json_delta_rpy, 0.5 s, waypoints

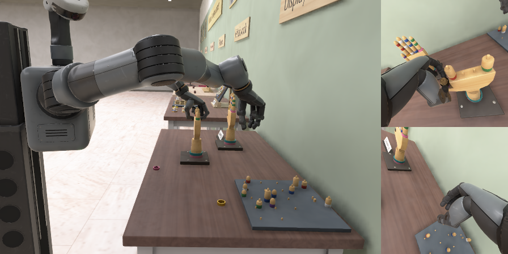R 660 -105 945, 0 1 -100, 93 37 1, 22, tips 17 27 123, 25 66 125, 6 66 124, -13 40 67. L 554 189 901, 0 -21 -98, -100 -4 0, 10, tips 18 -28 107, 25 -64 109, 6 -45 66, -13 -42 59. Base. Camera 223 -974 1156, 24 94 -23, 97 -25 3

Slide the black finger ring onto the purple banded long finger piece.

{"right": {"position": {"x": -0.1, "y": -0.1, "z": 0.1}, "rotation": {"roll": 0.0, "pitch": 0.1, "yaw": -0.1}, "thumb": {"thumb_x": 0.0, "thumb_y": -0.5, "thumb_z": 0.0}, "index": {"index_x": -0.3, "index_y": 0.1, "index_z": 0.0}, "middle": {"middle_x": 0.0, "middle_y": -0.4, "middle_z": 0.0}, "ring": {"ring_x": -0.2, "ring_y": -0.1, "ring_z": -0.4}}, "left": {"position": {"x": -0.5, "y": -0.1, "z": -11.3}, "grip": 0.07, "thumb": {"thumb_x": 0.4, "thumb_y": -1.1, "thumb_z": -0.8}, "index": {"index_x": 0.0, "index_y": 3.4, "index_z": -1.3}, "middle": {"middle_x": 0.0, "middle_y": 0.0, "middle_z": 0.1}, "ring": {"ring_x": -0.2, "ring_y": -0.2, "ring_z": -0.2}}}
